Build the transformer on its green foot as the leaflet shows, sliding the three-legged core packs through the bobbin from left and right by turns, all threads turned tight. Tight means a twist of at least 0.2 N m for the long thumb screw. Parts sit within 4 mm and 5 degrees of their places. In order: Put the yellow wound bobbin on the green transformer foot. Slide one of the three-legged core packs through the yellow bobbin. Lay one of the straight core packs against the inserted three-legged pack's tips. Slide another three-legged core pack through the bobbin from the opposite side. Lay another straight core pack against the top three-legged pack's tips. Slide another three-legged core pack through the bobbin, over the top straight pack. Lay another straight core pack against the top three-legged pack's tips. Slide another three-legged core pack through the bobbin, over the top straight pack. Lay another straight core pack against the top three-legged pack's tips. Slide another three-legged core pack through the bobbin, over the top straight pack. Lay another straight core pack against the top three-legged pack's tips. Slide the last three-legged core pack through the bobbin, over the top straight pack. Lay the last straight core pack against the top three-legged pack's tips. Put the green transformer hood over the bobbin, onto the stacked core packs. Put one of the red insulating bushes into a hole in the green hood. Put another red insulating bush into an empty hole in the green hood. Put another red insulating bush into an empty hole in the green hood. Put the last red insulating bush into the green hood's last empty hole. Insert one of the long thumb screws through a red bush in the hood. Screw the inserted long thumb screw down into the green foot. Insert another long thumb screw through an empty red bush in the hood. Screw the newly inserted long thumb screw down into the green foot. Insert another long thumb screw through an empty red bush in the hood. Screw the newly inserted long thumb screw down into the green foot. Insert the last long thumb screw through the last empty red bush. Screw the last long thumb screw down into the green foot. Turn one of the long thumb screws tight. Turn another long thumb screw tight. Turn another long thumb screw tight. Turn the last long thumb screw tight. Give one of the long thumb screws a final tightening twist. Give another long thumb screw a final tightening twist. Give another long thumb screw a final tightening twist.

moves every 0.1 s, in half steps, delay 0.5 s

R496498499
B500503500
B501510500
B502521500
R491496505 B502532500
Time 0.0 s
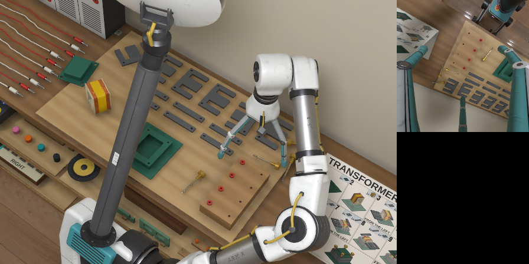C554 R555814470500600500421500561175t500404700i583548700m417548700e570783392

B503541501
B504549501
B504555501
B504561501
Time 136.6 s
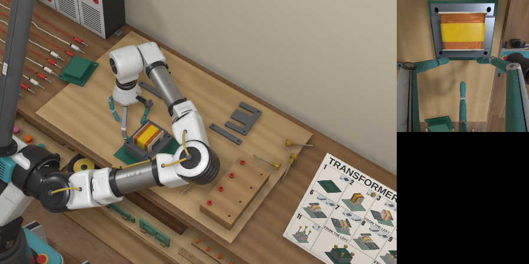C554 R467868523500600500408500460075t500456700i538522700m462522700e515805449

R487484511t500483500i517507500m488507500
R493474523498506501500t500480499i522511499m485508500
R504470543496512501500t500484500i521513498m485509500
R518480572492524503500t500487500i512509499m485509500
R528498596490532501500t500487500i508507500m485509499e485486581
R535512611488538502500t500491500i503503501e483494594
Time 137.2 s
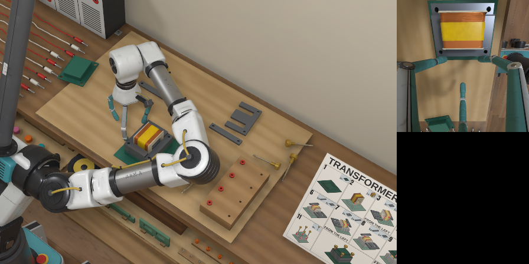C554 R466867524500600500408500460094t500445700i548526700m455526700e514805450

R536516614489540504500e479496596
R537518616489540504500e480508597
R536518614489540504500e476512599
R532522603491536503500
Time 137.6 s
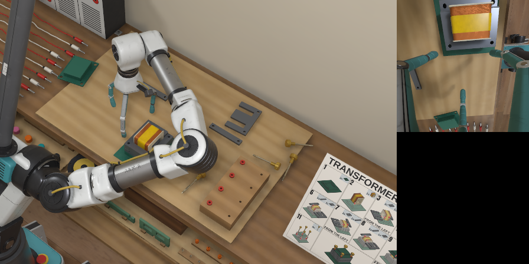C554 R469864534498600496404497471140t500424699i568539699m435538700e512802460

R527524588493532504500
R519524557497522503500
R510524530
R501516510
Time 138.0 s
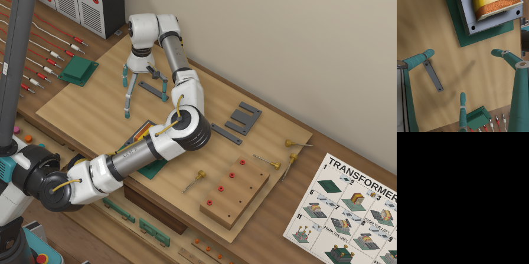C554 R475867554494599488400493495148t500419699i570540699m430540699e508802478

hold
hold
hold
hold
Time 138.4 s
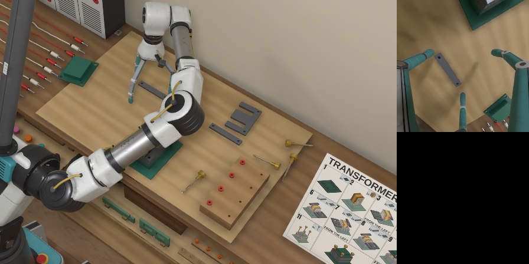C554 R479872566489598486401491511148t500419700i570540699m430540699e505805488

R498504501
R498514501
R499526498499500498500
R499532498
R497530499
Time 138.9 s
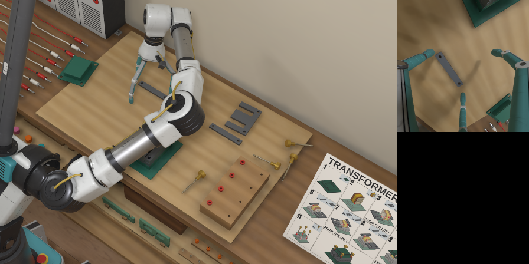C554 R479873566490599486401491511148t500419700i570540699m430540699e505805488

R497524499
R497514499500502500500
hold
hold
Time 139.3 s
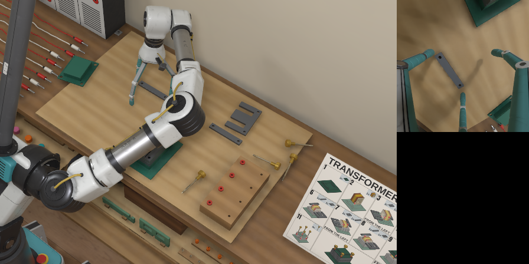C554 R480877566490599486401492511148t500419700i570540699m430540699e506807488

Rt500503500i498499500m504497501
Rt500508500i493496500m508495500
Rt500512500i490494500m511493500
Rt500512500i490494500m510494500
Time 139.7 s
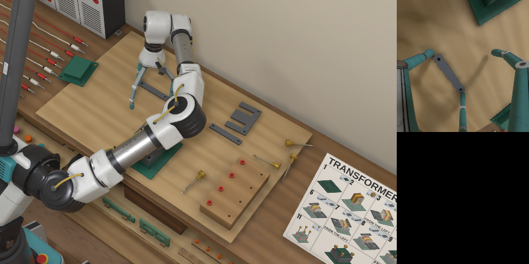C554 R480880566490599486401492512148t500419699i570540699m430541699e507808488

Rt500503501i497499501m504496502
Rt500504501i497499501m507492502
Rt500503501m506492502
Rt500509500i494496500m511490501
Rm510490501
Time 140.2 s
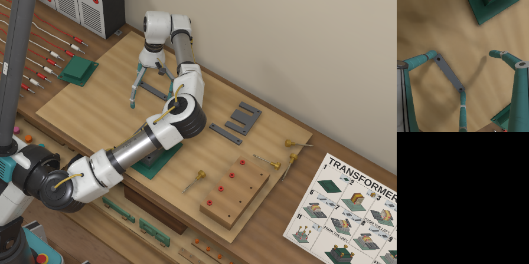C554 R480880566490599486401492512133t500426699i561535699m436539699e507808488

hold
hold
hold
R497484499
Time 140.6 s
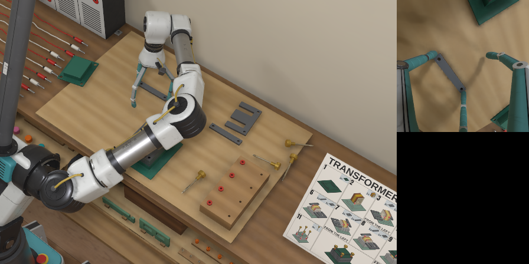C554 R480880566490599486401491512130t500426700i557534700m437539699e507808488

R497468497499498498500m509488501
R499438492499492498500
R502412480500486500500
R506392468500478500500e489460479
R511384456500472500500
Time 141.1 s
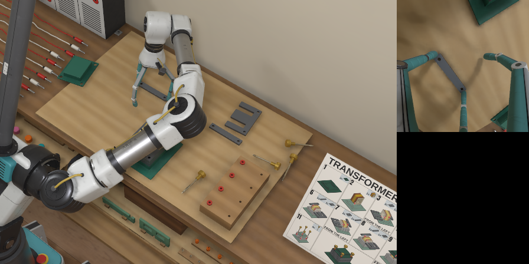C554 R480880566490599486401491512126t500427699i553531700m437539699e507808488

R516394440498460501500
R523412423498448501500
R530444406498438501500
R532468394497430499500
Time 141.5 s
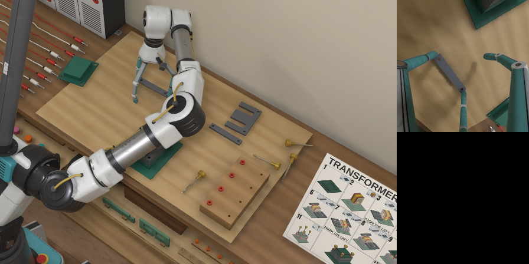C554 R480870564491599486401492506126t500427699i553531700m437539699e505803486

R532486388497428499500
R532494388497426499500
R532496388498426501500e529524404
R530496389498426501500t500509501m508488501e526528401
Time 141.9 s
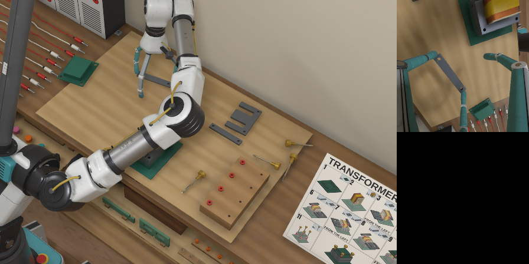C554 R484853553494598483402491481126t500427699i553531700m437539699e506798477

R532496386497426499500e517522393
R530498389497428499500e509518387
R530512389497428499500e505526382
R528528394497432499500e506542384
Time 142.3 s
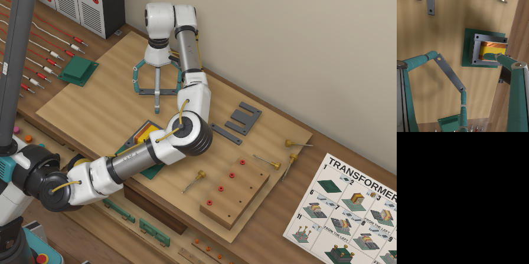C554 R491850534502598482419491442126t500427699i553531700m437539699e512801461

R523552410497440499500e509560396
R515566432498454501500e509564419
R502560461498470501500
R491542486
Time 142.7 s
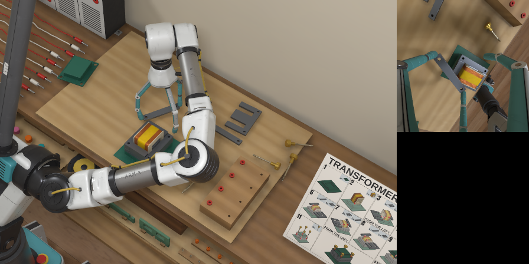C554 R498850514510598484452491413126t500427699i553531700m437538699e514804441

hold
R491506503
hold
hold
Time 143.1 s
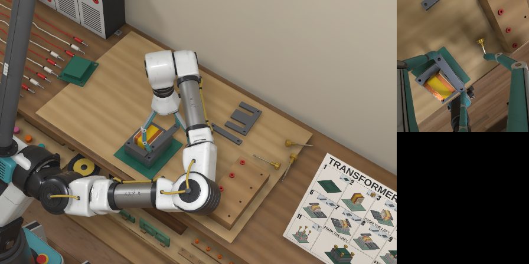C554 R502860500516598488484490402126t500427699i553531700m437538699e515814426

hold
R494496502
R489498504
R484500508
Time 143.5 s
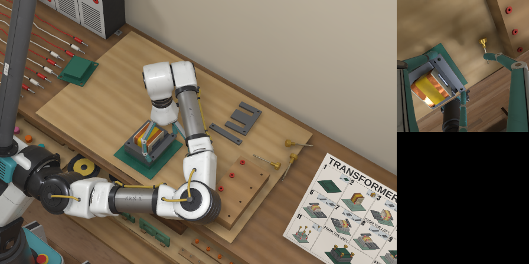C554 R501864499516598488488490401126t500427699i553531700m437538699e515815426

R482502508
R484502508
R487502506t500507501m507492501
R492500503t500502500m502497500
Rt500499500m499500500
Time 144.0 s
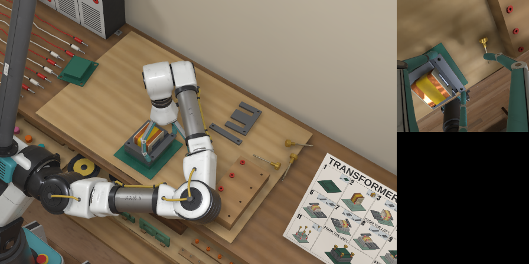C554 R500864499516598488488490401126t500427699i553531700m437538699e515814427

Rt500499500i501501500m499500500
Rt500498500i502501500m498500500
Rt500498500i503502500m498501500
Rt500495500i507504500m495502500
